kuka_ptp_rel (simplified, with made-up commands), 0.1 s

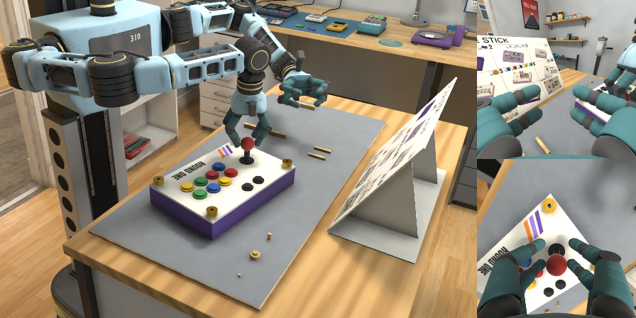R joints 96 -1 -89 68 -80 91 -160, 465 83 120, -6 5 -100, 65 76 0, 33, tips 18 -24 131, 19 26 131, -19 24 131, -19 -25 131. L joints 100 93 -118 118 -147 -17 -44, 529 269 178, 78 -63 -7, -63 -78 0, 39, tips 18 28 112, 19 -28 112, -19 -27 112, -19 27 112. Torso joints 653. Base. Camera 1082 -743 679, -52 68 -52, 78 63 3

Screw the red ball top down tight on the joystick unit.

R: PTP_REL {A1 -0.01, A2 -0.03, A3 -0.01, A4 -0.05, A5 0.00, A6 0.00, A7 -0.03}
R: GRIP(25.6)
L: GRIP(38.9)
